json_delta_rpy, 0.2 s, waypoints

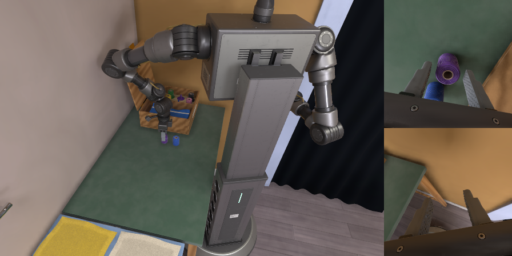R 340 -248 188, 68 13 -72, 20 -98 2, 50. L 234 335 51, 0 0 -100, 98 -20 0, 53. Base. Camera -757 387 969, 74 -16 -65, -16 -99 6

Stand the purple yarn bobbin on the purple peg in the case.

{"right": {"position": {"x": 0.1, "y": -0.2, "z": 0.4}}, "left": {"position": {"x": 0.2, "y": -0.3, "z": -5.7}, "rotation": {"roll": 0.1, "pitch": 0.0, "yaw": -0.1}}, "base": {"forward": 0.5, "left": 0.0, "turn_left": 0.0}}
